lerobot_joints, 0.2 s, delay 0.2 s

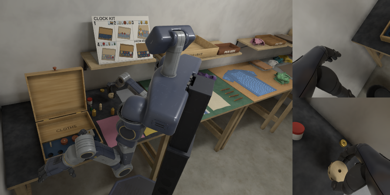R joints 63 15 -47 98 1 -72 17, 477 -380 67, 1 0 -100, 86 -50 0, 49, tips 15 13 124, 24 77 125, 6 78 125, -10 42 57, -22 41 51. L joints 2 8 50 136 11 -108 -22, 309 381 195, 0 0 -100, -91 -42 0, 96, tips 15 12 123, 21 -106 124, 4 -106 125, -13 -107 122, -28 -104 102. Torso joints 615. Base. Camera -90 742 996, 21 -78 -59, -92 -36 15
{"right_j1.pos": 63.5, "right_j2.pos": 15.1, "right_j3.pos": -47.3, "right_j4.pos": 98.1, "right_j5.pos": 1.3, "right_j6.pos": -72.2, "right_j7.pos": 16.8, "right_grip.pos": 51, "right_thumb_x.pos": 14.8, "right_thumb_y.pos": 12.9, "right_thumb_z.pos": 124.3, "right_index_x.pos": 23.8, "right_index_y.pos": 77.0, "right_index_z.pos": 125.4, "right_middle_x.pos": 6.3, "right_middle_y.pos": 77.6, "right_middle_z.pos": 125.0, "right_ring_x.pos": -10.3, "right_ring_y.pos": 41.6, "right_ring_z.pos": 56.8, "right_little_x.pos": -21.6, "right_little_y.pos": 40.9, "right_little_z.pos": 51.3, "left_j1.pos": 1.7, "left_j2.pos": 8.4, "left_j3.pos": 50.3, "left_j4.pos": 135.9, "left_j5.pos": 11.2, "left_j6.pos": -107.8, "left_j7.pos": -21.9, "left_grip.pos": 100, "left_thumb_x.pos": 15.0, "left_thumb_y.pos": 12.0, "left_thumb_z.pos": 123.1, "left_index_x.pos": 21.1, "left_index_y.pos": -105.7, "left_index_z.pos": 124.2, "left_middle_x.pos": 4.0, "left_middle_y.pos": -106.2, "left_middle_z.pos": 125.3, "left_ring_x.pos": -12.5, "left_ring_y.pos": -106.9, "left_ring_z.pos": 121.5, "left_little_x.pos": -28.1, "left_little_y.pos": -104.4, "left_little_z.pos": 102.2, "t1.pos": 614.9, "forward.pos": 0.0, "left.pos": 0.0, "turn_left.pos": 0.0}

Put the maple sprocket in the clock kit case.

{"right_j1.pos": 63.7, "right_j2.pos": 2.3, "right_j3.pos": -49.1, "right_j4.pos": 113.7, "right_j5.pos": -5.3, "right_j6.pos": -78.9, "right_j7.pos": 11.5, "right_grip.pos": 36, "right_thumb_x.pos": 15.2, "right_thumb_y.pos": 28.8, "right_thumb_z.pos": 122.3, "right_index_x.pos": 22.9, "right_index_y.pos": 69.1, "right_index_z.pos": 124.5, "right_middle_x.pos": 6.2, "right_middle_y.pos": 69.4, "right_middle_z.pos": 123.3, "right_ring_x.pos": -10.6, "right_ring_y.pos": 41.9, "right_ring_z.pos": 56.4, "right_little_x.pos": -21.3, "right_little_y.pos": 41.1, "right_little_z.pos": 51.0, "left_j1.pos": 1.6, "left_j2.pos": 8.5, "left_j3.pos": 50.3, "left_j4.pos": 135.8, "left_j5.pos": 11.1, "left_j6.pos": -107.7, "left_j7.pos": -21.9, "left_grip.pos": 100, "left_thumb_x.pos": 15.0, "left_thumb_y.pos": 12.0, "left_thumb_z.pos": 123.1, "left_index_x.pos": 21.1, "left_index_y.pos": -105.7, "left_index_z.pos": 124.2, "left_middle_x.pos": 4.0, "left_middle_y.pos": -106.2, "left_middle_z.pos": 125.3, "left_ring_x.pos": -12.6, "left_ring_y.pos": -106.9, "left_ring_z.pos": 121.5, "left_little_x.pos": -28.2, "left_little_y.pos": -104.4, "left_little_z.pos": 102.2, "t1.pos": 614.9, "forward.pos": 0.0, "left.pos": 0.0, "turn_left.pos": 0.0}
